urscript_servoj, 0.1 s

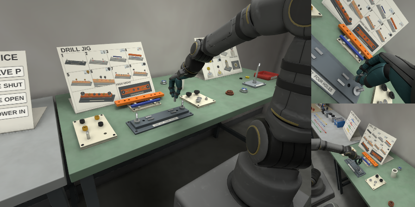R joints 39 -10 29 126 23 28 -26, 448 -23 96, 0 1 -100, 100 0 0, 2, tips 13 32 104, 19 47 105, 5 47 105. Torso joints 431. Base. Camera -49 383 369, 76 -48 -44, -53 -85 0
servoj([0.6853, -0.1764, 0.5129, 2.1958, 0.4010, 0.4937, -0.4456])
rq_move(248)
set_thumb([0.013, 0.032, 0.104])
set_index([0.019, 0.047, 0.105])
set_middle([0.005, 0.047, 0.105])
set_torso([0.431])
set_base([0.000, 0.000, 0.0000])

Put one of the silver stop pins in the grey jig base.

servoj([0.6778, -0.1200, 0.4793, 2.2451, 0.4302, 0.3954, -0.5255])
rq_move(255)
set_thumb([0.013, 0.039, 0.102])
set_index([0.019, 0.043, 0.103])
set_middle([0.005, 0.044, 0.103])
